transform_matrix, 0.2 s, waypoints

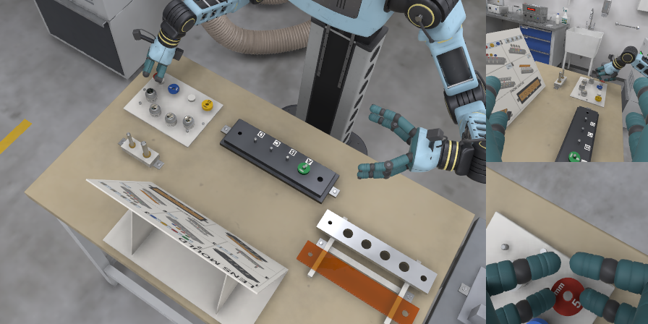R 398 -361 34, 42 -27 -87, -80 -56 -21, 6, tips 19 -12 106, 19 10 105, -19 18 109, -19 -17 109. L 406 297 319, 35 -93 -13, -92 -36 14, 112, tips 19 66 131, 19 -66 131, -19 -66 131, -19 66 131. Base. Camera 992 407 1201, -39 -29 -87, -60 80 1
right matrix: 0.425 -0.801 0.420 0.398 -0.784 -0.558 -0.271 -0.361 0.452 -0.214 -0.866 0.034; gripper: 0.006; thumb: 0.019 -0.012 0.106; index: 0.019 0.010 0.105; middle: -0.019 0.018 0.109; ring: -0.019 -0.017 0.109
left matrix: 0.177 -0.921 0.346 0.406 -0.069 -0.362 -0.930 0.297 0.982 0.141 -0.128 0.319; gripper: 0.112; thumb: 0.019 0.066 0.131; index: 0.019 -0.066 0.131; middle: -0.019 -0.066 0.131; ring: -0.019 0.066 0.131
base: 0.000 0.000 0.000

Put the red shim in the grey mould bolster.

right matrix: 0.583 -0.624 0.520 0.404 -0.639 -0.748 -0.181 -0.294 0.502 -0.227 -0.835 0.054; gripper: 0.005; middle: -0.019 0.010 0.104; ring: -0.019 -0.008 0.104
left matrix: 0.176 -0.922 0.346 0.405 -0.070 -0.362 -0.930 0.298 0.982 0.140 -0.128 0.319
base: 0.001 0.000 0.000
